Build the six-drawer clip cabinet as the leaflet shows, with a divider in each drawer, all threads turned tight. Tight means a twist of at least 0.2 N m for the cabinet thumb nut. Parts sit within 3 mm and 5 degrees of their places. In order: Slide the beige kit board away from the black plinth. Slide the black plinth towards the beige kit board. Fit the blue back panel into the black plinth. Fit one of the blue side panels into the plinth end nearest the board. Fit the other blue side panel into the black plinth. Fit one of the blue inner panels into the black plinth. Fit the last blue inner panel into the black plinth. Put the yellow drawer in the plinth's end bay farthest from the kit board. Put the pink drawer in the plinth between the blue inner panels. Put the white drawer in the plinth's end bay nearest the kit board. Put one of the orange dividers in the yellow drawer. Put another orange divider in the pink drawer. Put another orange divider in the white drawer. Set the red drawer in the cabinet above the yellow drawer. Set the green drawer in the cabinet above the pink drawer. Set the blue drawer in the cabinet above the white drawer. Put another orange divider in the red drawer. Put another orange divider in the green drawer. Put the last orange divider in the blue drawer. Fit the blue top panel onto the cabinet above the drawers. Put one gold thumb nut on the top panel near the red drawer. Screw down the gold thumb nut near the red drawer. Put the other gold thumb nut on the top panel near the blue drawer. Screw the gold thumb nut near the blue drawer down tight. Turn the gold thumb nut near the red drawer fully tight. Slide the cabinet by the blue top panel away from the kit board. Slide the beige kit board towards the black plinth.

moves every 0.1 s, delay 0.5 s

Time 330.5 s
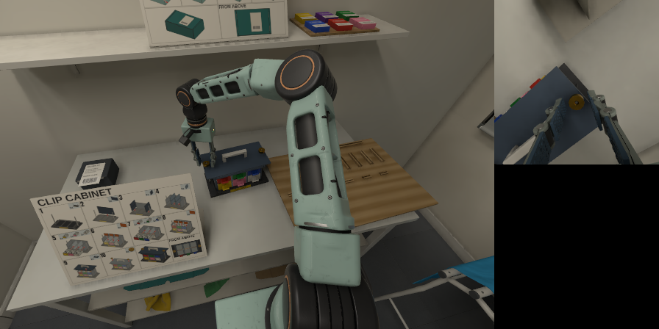C547 R459649392500600499401500512039e526548344 E488547

hold
R500500500500513500500e500500500
R500500500500527500500
R500500500500532500500
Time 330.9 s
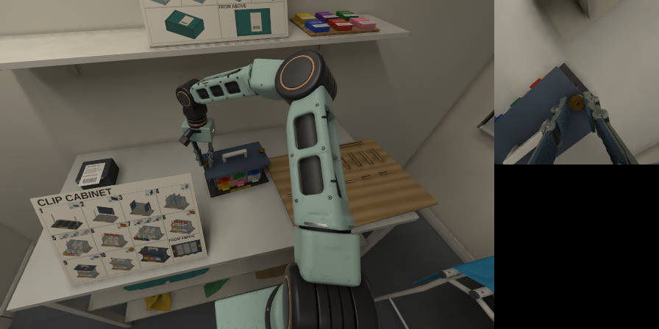C547 R459649392500600499401500512025e526548344 E488547

R500500500500532500500
R500500500500531500500
R500500500500532500500
R500500500500532500500
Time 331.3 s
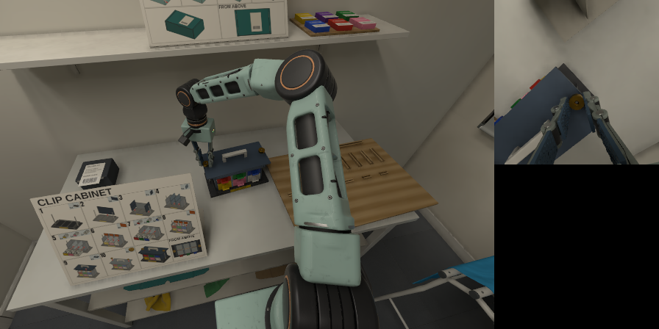C547 R459649392500600499405500531025e526548344 E488547

R500500500500532500500
R500500500500532500500e495495497
R500500500500532500500
R500500500500532500500
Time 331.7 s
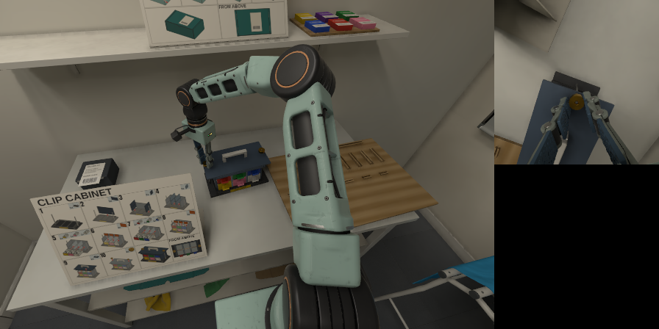C547 R459649392500600499430500571025e523545342 E488547

R500500500500532500500
R500500500500532500500
R500500500500532500500
R500500500500531500500
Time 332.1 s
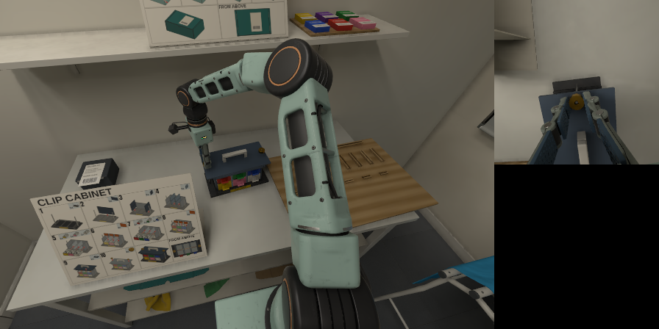C547 R459649392499600499471501596025e520542341 E488547

R500500500500532500500
R500500500500532500500e494497496
R500500500500532500500
R500500501500532500500
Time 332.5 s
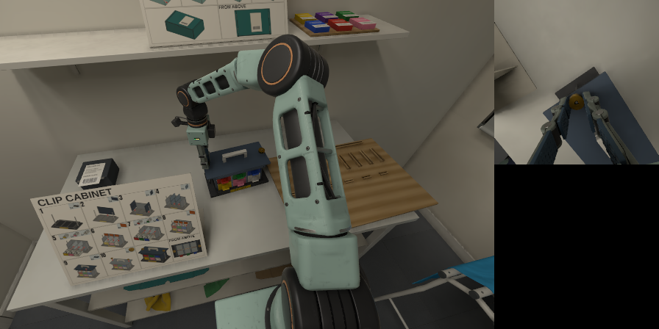C547 R459649392499600499513501599025e517540338 E488547

R500500501500530500500
R500499501500523500500
R500499500500516500500
R500499500500512500500
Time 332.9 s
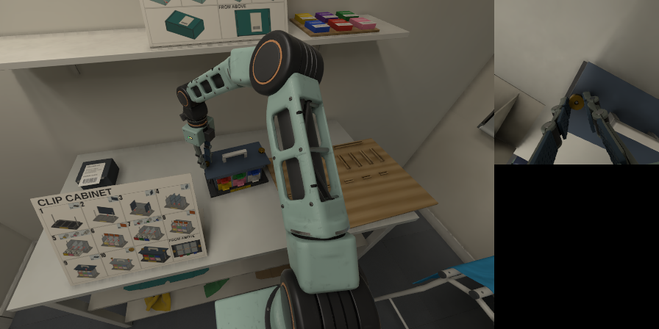C547 R459649392499600500557501582025e514538336 E488547

R500499501500511500500
R500499501500510500500
R500499501500511500500
R500499501500511500500
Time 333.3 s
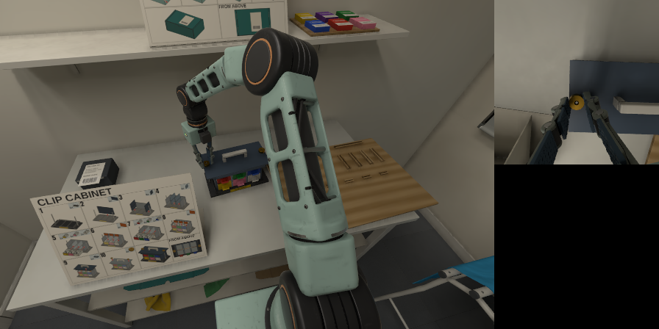C547 R459649392500600500584501555025e511536335 E488547

R500499501500511500500
R500499501500511500500
R500499501500511500500
R500499501500511500500
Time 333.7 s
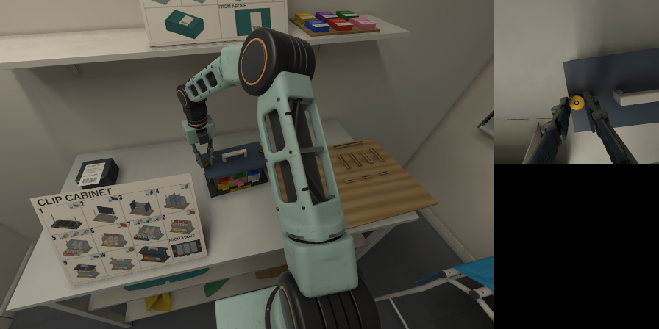C547 R459649392500600500591501541025e510536334 E488547

R500499501500512500500
R500499501500520500500
R500499501500528500500e495498497
R500499501500532500500
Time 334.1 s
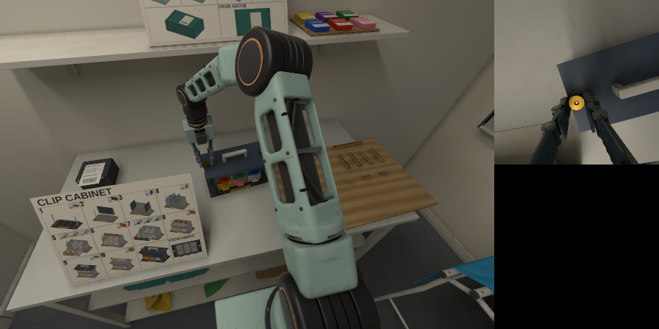C547 R459649392500600499597500525025e508535334 E488547

R500499501501532500500
R500499501501532500500
R500499501500531500500
R500499501500524500500
